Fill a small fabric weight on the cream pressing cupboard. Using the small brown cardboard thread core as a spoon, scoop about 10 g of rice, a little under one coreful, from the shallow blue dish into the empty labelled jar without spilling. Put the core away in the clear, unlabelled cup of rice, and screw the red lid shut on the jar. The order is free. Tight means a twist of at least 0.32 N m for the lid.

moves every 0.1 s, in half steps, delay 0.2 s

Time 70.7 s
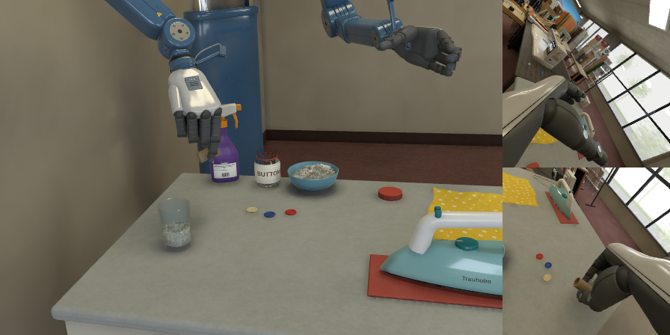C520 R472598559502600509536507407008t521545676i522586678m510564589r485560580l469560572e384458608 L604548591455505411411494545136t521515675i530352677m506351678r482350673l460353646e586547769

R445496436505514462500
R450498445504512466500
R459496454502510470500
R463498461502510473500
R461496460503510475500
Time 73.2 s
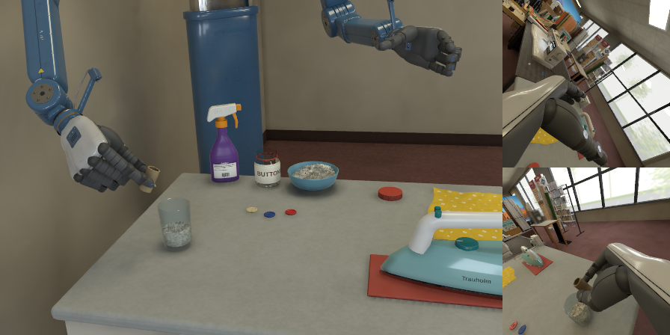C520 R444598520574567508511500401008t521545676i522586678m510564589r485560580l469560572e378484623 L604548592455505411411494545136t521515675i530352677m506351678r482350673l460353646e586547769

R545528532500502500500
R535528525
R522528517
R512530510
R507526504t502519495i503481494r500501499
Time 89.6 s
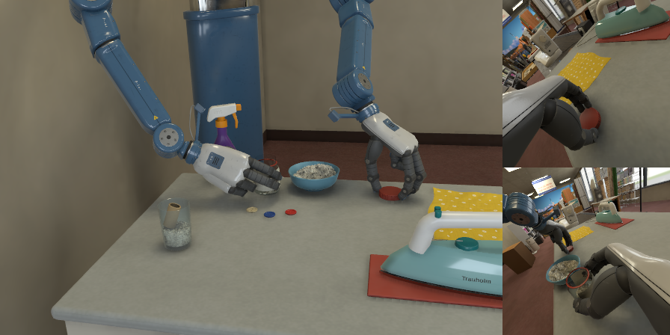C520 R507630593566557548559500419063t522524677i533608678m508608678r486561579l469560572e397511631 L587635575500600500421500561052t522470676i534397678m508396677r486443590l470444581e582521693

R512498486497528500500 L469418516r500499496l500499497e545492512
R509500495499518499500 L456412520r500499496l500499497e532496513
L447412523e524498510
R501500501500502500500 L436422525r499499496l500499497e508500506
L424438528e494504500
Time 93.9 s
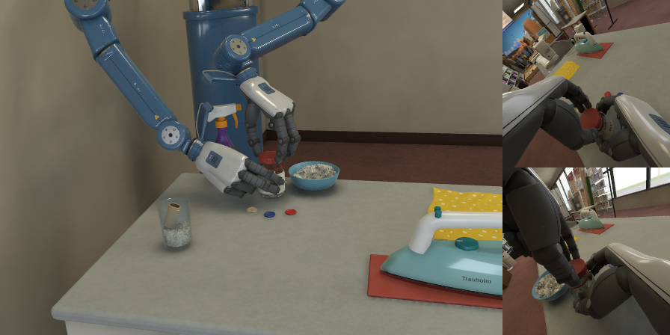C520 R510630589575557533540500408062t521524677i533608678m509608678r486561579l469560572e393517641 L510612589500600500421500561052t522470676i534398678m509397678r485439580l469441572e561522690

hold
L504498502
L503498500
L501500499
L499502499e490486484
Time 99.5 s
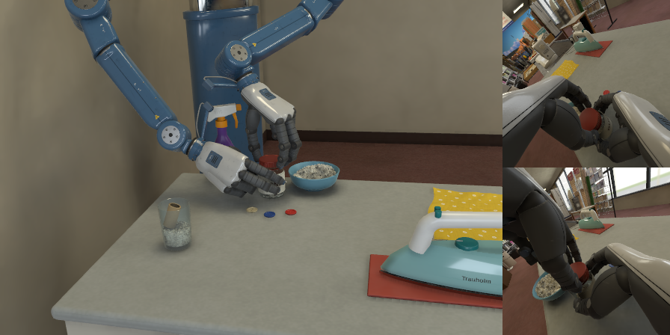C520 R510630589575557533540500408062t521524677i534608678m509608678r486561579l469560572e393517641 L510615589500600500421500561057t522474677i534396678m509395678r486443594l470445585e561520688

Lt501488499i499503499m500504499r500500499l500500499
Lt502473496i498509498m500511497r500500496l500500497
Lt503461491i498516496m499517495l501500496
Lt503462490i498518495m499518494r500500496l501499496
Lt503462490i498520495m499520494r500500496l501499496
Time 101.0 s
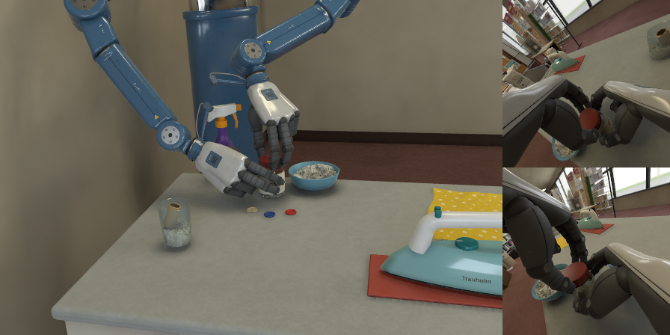C520 R510630589575557533540500408062t522524677i534608678m509608678r486561579l469560572e392517641 L510615588501600501460500592051t522472677i534400678m508398678r486442581l469442574e575520689

L500498500498594504500e577438468
L500496500498584504500t501474494i499512497m500512496
L503496500498550504500t500494499i500503499m500503499
L503496500501518504500t500499500i500499500m500499500
Lt500499500
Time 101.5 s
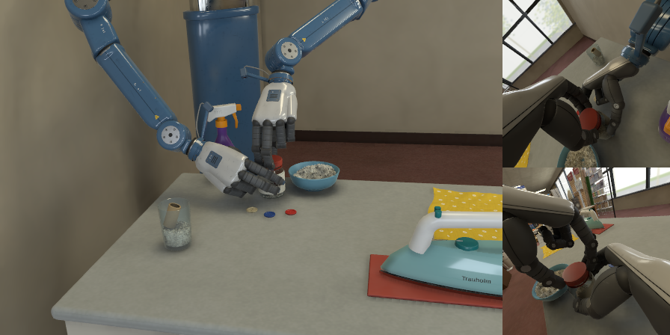C520 R510630589575557533540500408062t522524677i534608678m509608678r486561579l469560572e392517641 L510615589502600500535500594052t522473676i534401678m508398678r486440580l469441572e595509685

L501496501500500503500t500499500i500498500m500498500
Lt499499500
Lt499501500i500496500m500496500
Lt498503499i500493500m500495500r500500504l501502505
L501498504t498501499r500502505l500502505
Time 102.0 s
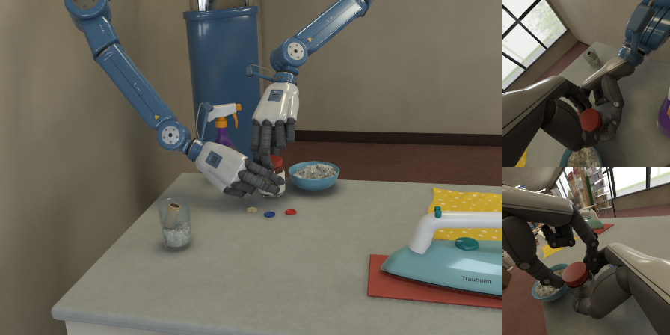C520 R510630589575557533540500408062t522524677i534608678m509608678r486561579l469560572e392517641 L510615588500600500537500593058t523476677i534398678m508396678r486440580l469441572e597506684

Lm500497500r500504507l501502508
Lm501498500r500502508l501502506
L500498503t500498500m501498500l500500504e493484484
Lm501498500r500499505l500500502e494472473
Lt500499501r500500503l500500502e492464469
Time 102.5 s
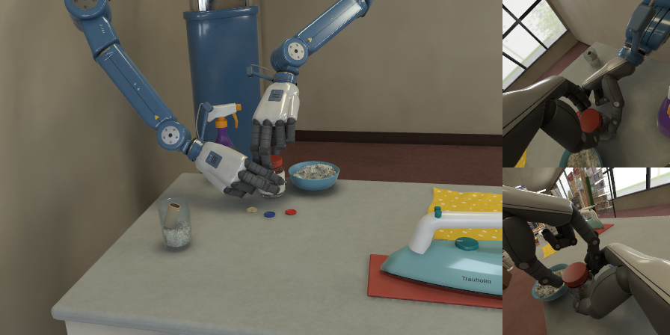C520 R510630589575557533540500408062t522524677i534608678m509608678r486561579l469560572e392517642 L510615588500600500537500593065t521478676i534391678m509392678r486443589l470444581e597506684

L500498503500484500500e488488484
L500496503500452500500t500498500r500500501l501500502
L500498506500426500500t500498500l501501501
L498498507500418500500t501497500m499500500
L500498506500420497500m499501500
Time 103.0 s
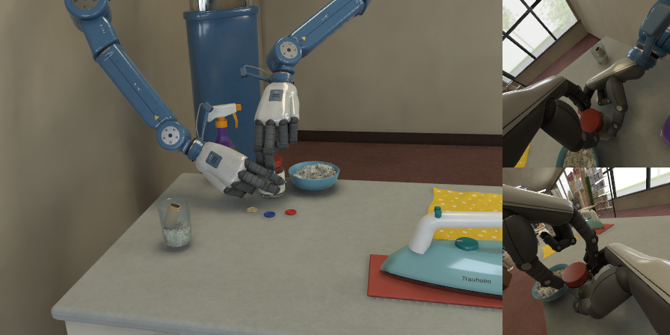C520 R510630589575557533540500408062t522524677i534608678m509608678r486561579l469560572e392517642 L510615588499600500510500599065t521477677i534391678m510390678r486443593l470444584e594508685

L500500503500418497500
L500500503499412496500t501498500m500501500
L500500506499408496500e371522493
Rt501538491 L498498507502410496500
L500496506502438496500t501499500i499503500m500503500
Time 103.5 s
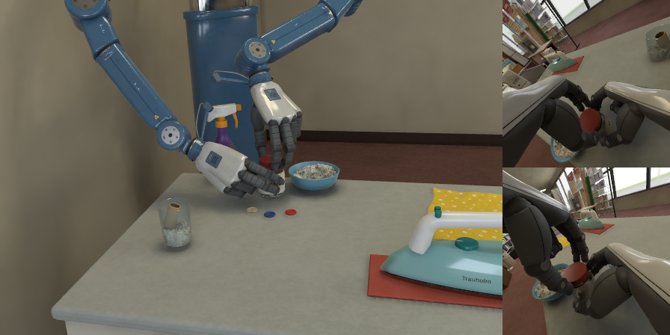C520 R510630589575557533540500408062t522524677i534608678m509608678r486561579l469560572e392517641 L510615588498600500447499585064t521477677i534391678m509391678r486443593l470445584e578519689

L500498506i499505500m500505500
Li500505500
Lt500501500i500504500m500505500
Li500504500m500505500
Li500504500m500505500
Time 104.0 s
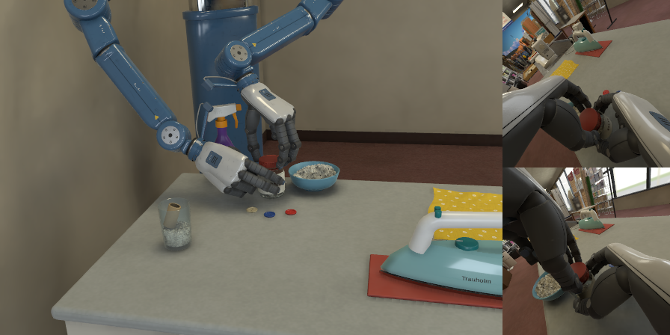C520 R510630589575557533540500408062t521524677i534608678m509608678r486561579l469560572e393517641 L510615588500600500421500562058t522476677i534397678m509396678r486443593l470445584e561520688

Li500504500m500499500
Lt500498500i500499500m500501500
Lt500485498i499505499m500506498r500500499l500499499
Lt501471494i499512497m500514496r500500496l501499497
Lt503462490i498519495m499519493l501499496
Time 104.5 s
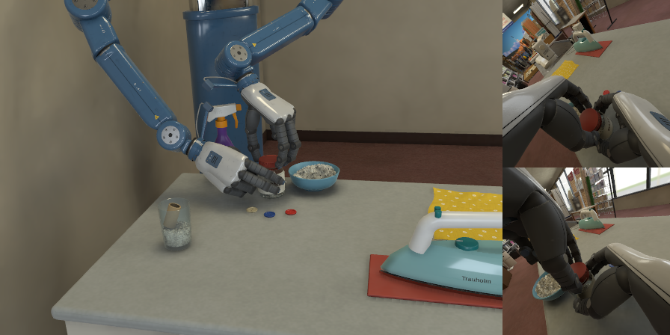C520 R510630589575557533540500408062t521524677i534608678m509608678r486561579l469560572e393517641 L510615588500600500421500562055t522475677i533399678m509398678r486443593l470445584e561520688

Lr500500496l501499496
Lt502463490i498519495m499521493r500500496l501499496
Lr500500496
Lr499499496l500499497
Lr499499496l500500497
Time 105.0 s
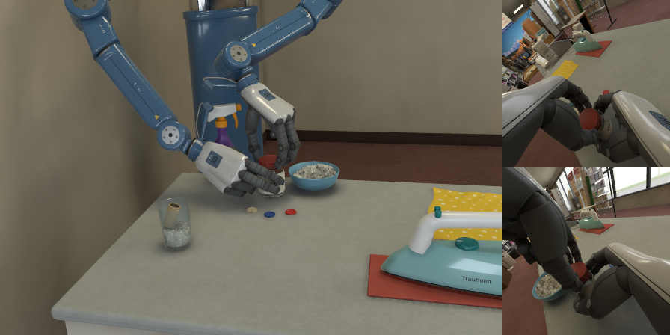C520 R510630589575557533540500408062t521524677i534608678m509608678r486561579l469560572e393517641 L510615588500600500421500562051t522472676i534400678m508399678r486443587l470443578e560520688

Lr500499496l500499497
hold
Lr500499497l500499498
hold
Lr499498498l500499498
hold
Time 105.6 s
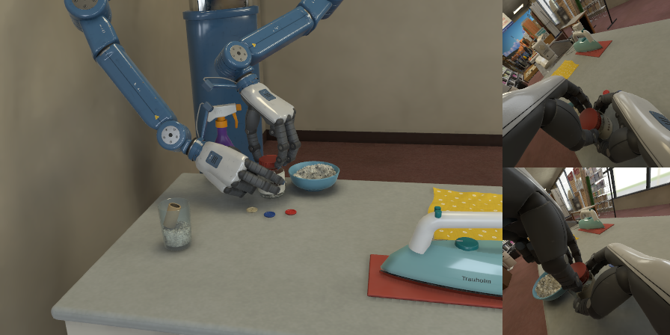C520 R510630589575557533540500408062t521524677i534608678m509608678r486561579l469560572e392517641 L510615588500600500421500562051t522472676i534400677m508399678r486442581l469441574e560520688

hold
Lr500498499
L500494503
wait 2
L501494501499534501500e544496500
L500494500499570501500
L503496503500592500500e609500518
L504496504500594503500
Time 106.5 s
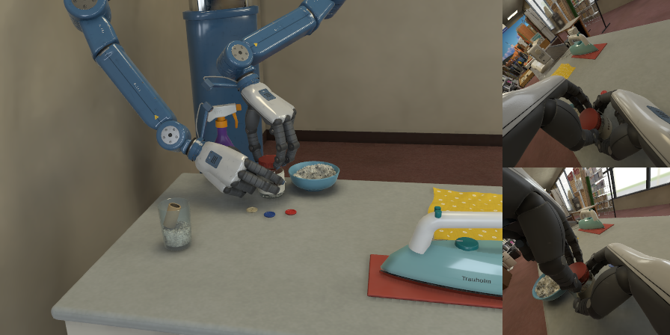C520 R509630589575557533540500408062t521524677i534608678m509608678r486561579l469560572e393517641 L510615588500600500436500577051t522472676i534401678m508399678r486439579l469441572e569520688

L503496503500594503500
L501494501498594504500
L500494500498594504500e580442474
L501494501500588506500t501471494i498514497m500515496
L503494500500558503500t500490499i499505500m500505499
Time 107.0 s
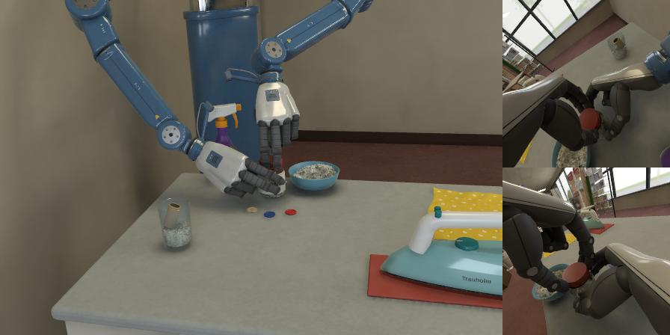C520 R510630589575557533540500408062t521524677i534608678m509608678r486561579l469560572e392517641 L510615589502600500504500600051t522473676i534401677m508400678r486439579l469441572e588516690

Lt499500500i500499500m500499500
Lt499500500
Li500499500m500499500
L503496503500500503500t500499500i500499500m500499500
Lt500501500i500497500m500497500
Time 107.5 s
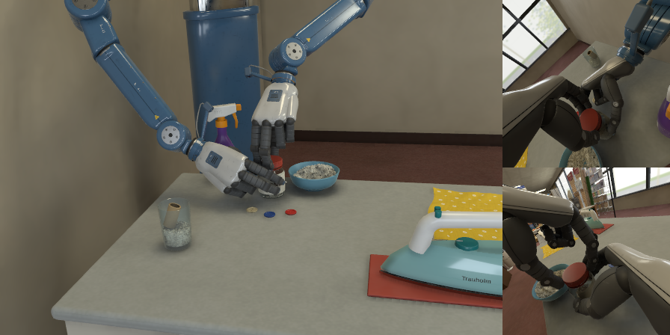C520 R510630589575557533540500408062t522524677i534608678m509608678r486561579l469560572e392517641 L510615588501600500537500593056t523476677i534399678m508398678r486439579l469441572e597507684

Lt499503499i500494500m500494500r500502503l501502503
Lt498502499i500494500m500494500r500502505l500502505
Lt498500499r500505507l501503508
Lt499498500i500498500m501498500r500502508l501502507
Lr500500506l500500504e495484483
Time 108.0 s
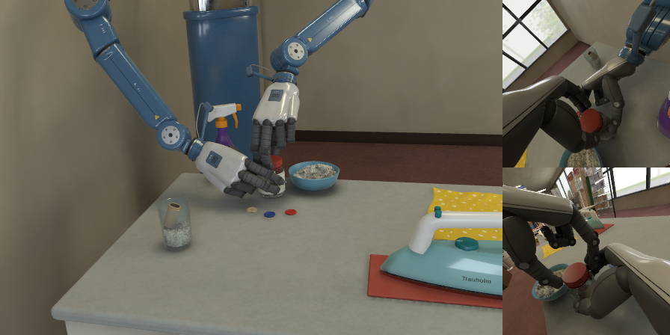C520 R510630589575557533540500408062t521524677i534608678m509608678r486561579l469560572e392517641 L510615588500600500537500593065t522479676i534393678m508393678r486441583l469443576e597507685

Lr500499505l500500502e495472474
Lt499498500r500500503l500500503e494466470
L500498503500490500500m500499499r500500503e489482480
Rt503538491 L500498503500458500500t499497500e473524506
L500498503500428500500m500498500l501500501
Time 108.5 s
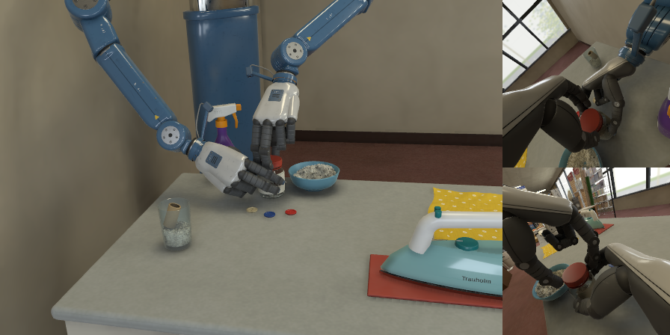C520 R510630589575557533540500408062t521524677i534608678m509608678r486561579l469560572e393517642 L510615588500600500536500593065t521478676i534392678m509392678r486443592l469444583e597503682

L500498506500418500500m500500501
L500498506499420499500t501497500
L498498504500420497500t502497500m500501500
L498498504500414497500
L500498503500408494500e374524493
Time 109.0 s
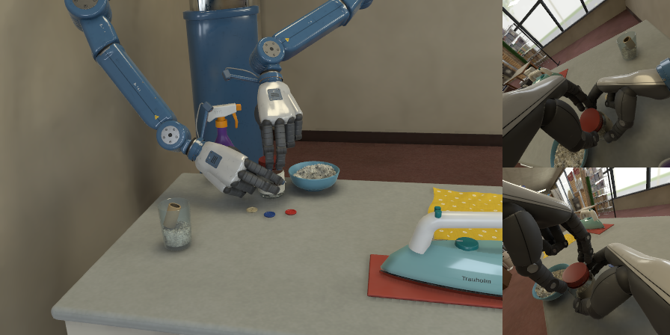C520 R510630589575557533540500408062t522524677i534608678m509608678r486561579l469560572e392517641 L510615588498600500478500597064t520477677i534392678m509391678r486442593l470444584e588514687

L500500506500408494500t502498500
L497498506500432494500t501499500i500502500m500502500
L501498507502466496500t501500500i500505500m500505500
Lt500501500
Li500504500m500505500
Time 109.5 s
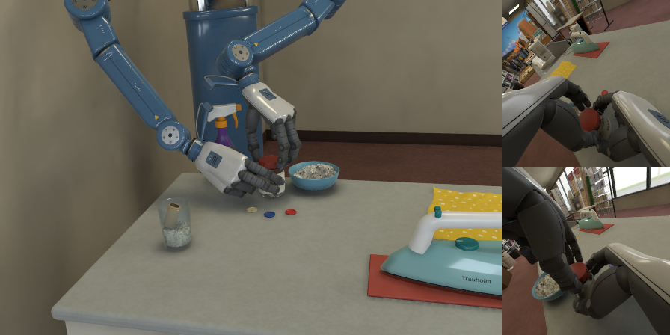C520 R510630589575557533540500409062t522524677i534608678m509608678r486561579l469560572e392517641 L510615588499600500421499562062t522475677i534393678m509392678r486442593l470444584e563520688

Li500504500m500505500
Li500504500m500505500
Li500504500m500499500
Lt500490499m500504499
Lt501475496i499509498m499510497r499500496l500500497
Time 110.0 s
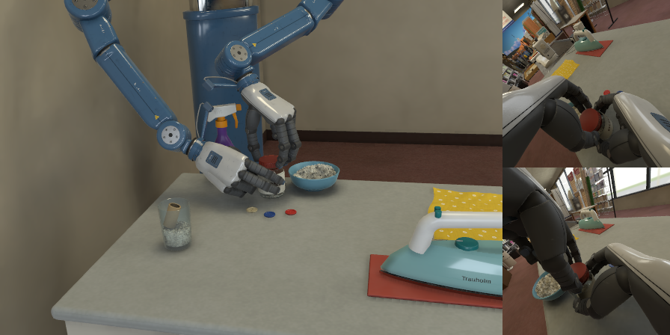C520 R510630589575558533540500408062t522524677i534608678m509608678r486561579l469560572e392517642 L511615588500600500421500561057t522477677i534399678m509399678r486442593l470444584e561520688

Lt503463492i498516496m499518494l501500496
Lt503463491i498518496m499519494r500500496
Lt503462490i498520495m500521493r500500496l501499496
Lr500499496
Lr500499496l501499497
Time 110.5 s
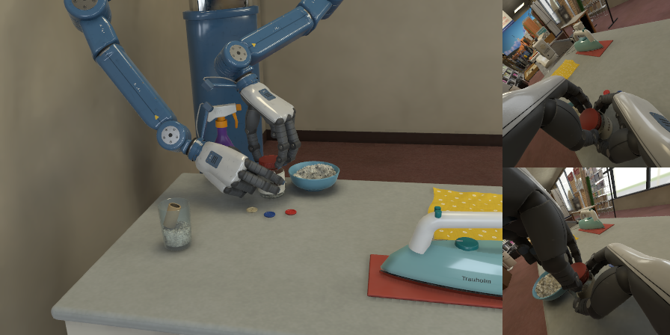C520 R510630589575557533540500408062t522524677i534608678m509608678r486561579l469560572e392517642 L510615589500600500421500561052t522473677i534400678m508399678r486443589l470444581e560520688

Li497519495r500499496l500499497
hold
Lr500499496l500499497
hold
Lr499499497l500499497
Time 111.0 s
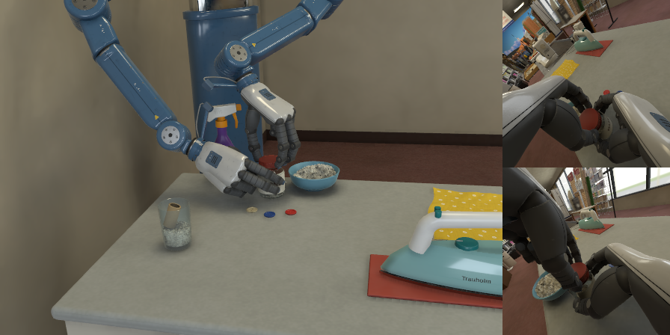C520 R510630589575557533540500408062t522524677i534608678m509608678r486561579l469560572e392517642 L510615588500600500421500561052t522473677i534400678m509399678r486442583l470442576e560520688

hold
L500498503500518500500r499498498
L501498501500540500500e548496501
L501498501499558501500
L503498503499562501500
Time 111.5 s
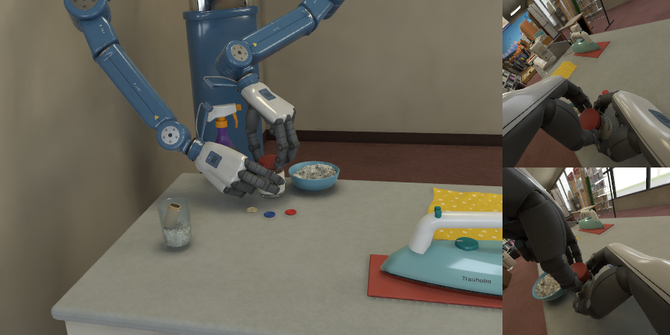C520 R510630589575557533540500408062t522524677i534608678m509608678r486561579l469560572e392517642 L510615588500600501425500567052t522473677i534400678m509399678r486440580l469441572e562520688

L503498503499562501500e565504518
L501498501499562501500
L500498503499562501500e558496514
L501498501499564501500e553496515
L501498501500564503500
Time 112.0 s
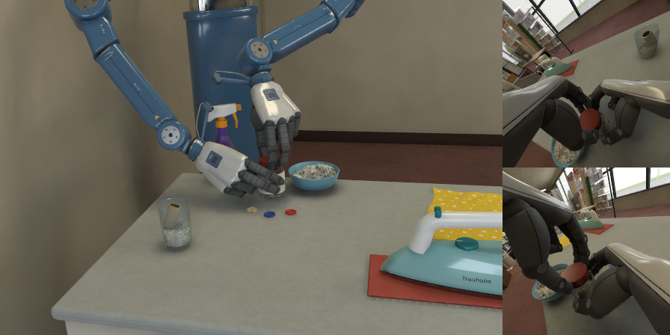C520 R510630589575557533540500408062t522524677i534608678m509608678r486561579l469560572e392517642 L510615588501600501469500595052t522473677i534400678m509399678r485440579l469441572e579520691

L501498501498562504500
L501498501497562503500
L501498501497562503500t498461490m499518494r500499500e545448466
L500496503498546504500
L501496501500524503500t493461489m500516494
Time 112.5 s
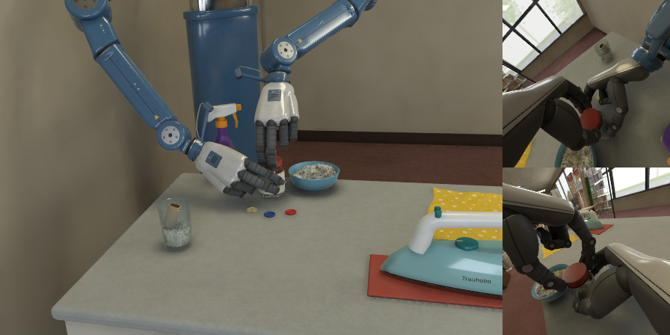C520 R510630589575558532539500408062t522524677i534608678m509608678r486561579l469560572e392517642 L510615588501600500522499598052t528474677i534400678m509401678r485440579l469441572e592515691

R500498503500500500500t500539491 L500498503500494500500
L500498503499490499500
Lt491461489
hold
hold
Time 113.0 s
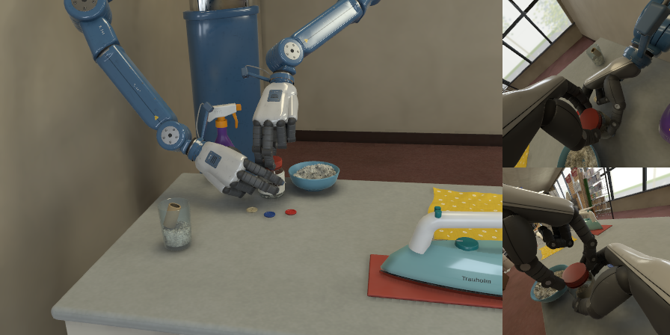C520 R509630588576557531538500407062t523523677i533608678m508607678r486561579l469560572e392518643 L510615588501600500530499595052t526474677i534400678m508401678r486439580l469441572e595512688

L503498503499492499500
Rt498539491m500482495 L501498504499482499500t492461490m501517494
L500498503497484500500
Lt495471494i498514497m500514496
L503498503t500490498i499505499m499505498
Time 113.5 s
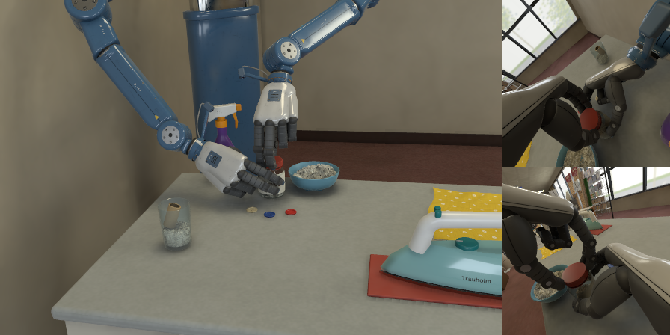C520 R510630588576557531538500408062t523523677i533608678m509607678r486561579l469560572e392518643 L510615588501600500522499598052t522473677i534400678m509400678r486439580l469441572e594513689

Lt502500500i500499500m499500500
L503498503500502500500t502500500i500499500
R498498504 Lt501500500i500499500m500499500
Li500499500
Lt499502500i500497500m500497500
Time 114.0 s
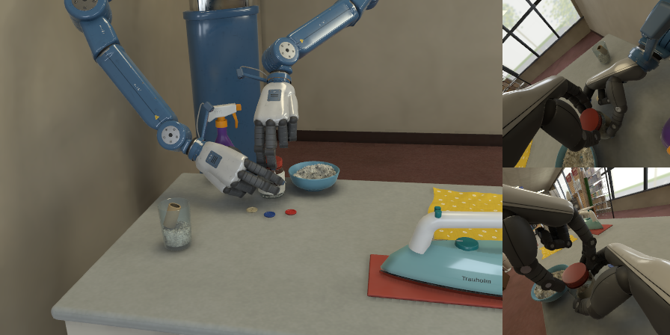C520 R510630588575557532539500408062t522524677i534608678m509607678r486561579l469560572e392518643 L510615588501600500520500598056t525476677i534399678m508399678r486439580l469441572e593515690

Lt498505500i500492500m500492500r500502503l501502503
Lt497505500i499492500m501492500r500504505l500502505
Lt497501500r500503509l501504506
Lt498498500i500499500r500501505l501502507
Lt499497500r500500503l501500505
Lr500500503l500499504
